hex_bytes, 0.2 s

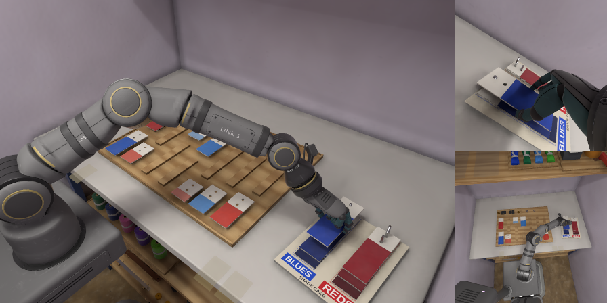R 213 598 495, 20 96 18, 68 -1 -73, 32, tips 12 9 105, 13 70 106, 5 37 53. Base. Camera 651, -2 62 79, 100 4 0

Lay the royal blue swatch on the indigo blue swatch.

7E67FF85F800800800C92800800800800800800800800800800800800
